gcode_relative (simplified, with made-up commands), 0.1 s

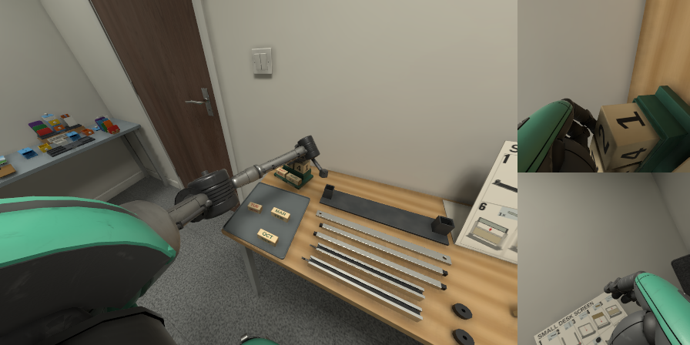R 268 -456 376, 83 50 -24, 56 -74 39, 96, tips 15 -12 123, 21 106 124, 4 106 125, -13 107 122, -28 104 102. L 729 323 77, 11 67 -74, -98 18 1, 28, tips 14 -17 124, 15 -75 125, 6 -45 63, -10 -43 56, -22 -42 51. Base. Head 36 32. Camera 140 53 531, 60 50 -63, 58 -81 -9

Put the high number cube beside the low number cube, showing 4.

T2 G91 G1 X0.0 Y0.0 Z0.0 A0.0 B0.0 C0.0 S31.2
T2 M100 (thumb) 0.0 4.1 0.2
T2 M100 (index) -0.2 -4.1 0.3
